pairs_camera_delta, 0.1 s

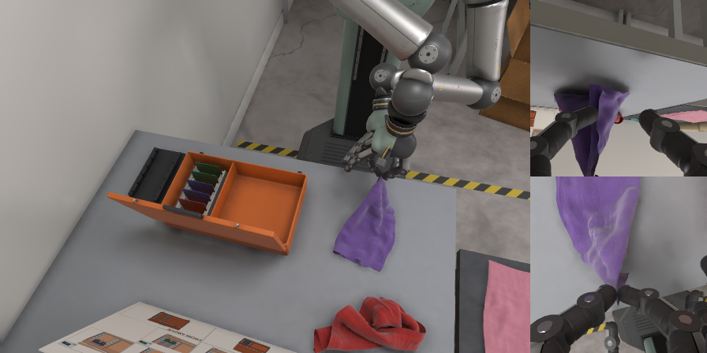R 285 -9 878, 0 63 77, -87 -38 31, 0, tips 0 -11 144, 23 77 145, 0 7 145, -23 77 145. L 326 -34 990, 2 100 9, 100 -1 -9, 36, tips 0 28 145, 23 -102 129, 0 -26 147, -23 -103 129. Base. Camera 896, -9 -55 -83

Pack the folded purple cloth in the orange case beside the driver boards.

R: position x=+0 y=+0 z=+0 rotation rx=+0.1 ry=+0.0 rz=-0.1 thumb thumb_x=+0 thumb_y=+8 thumb_z=-3 index index_x=+0 index_y=+0 index_z=+0 middle middle_x=+0 middle_y=-9 middle_z=-4 ring ring_x=+0 ring_y=+0 ring_z=+0 | L: position x=-14 y=+1 z=+1 rotation rx=-0.8 ry=-1.7 rz=-1.8 grip=+1 thumb thumb_x=+0 thumb_y=+0 thumb_z=+0 middle middle_x=+0 middle_y=+0 middle_z=+0 ring ring_x=+0 ring_y=+0 ring_z=+0 | base forward=+0 left=+0 turn_left=+0.0
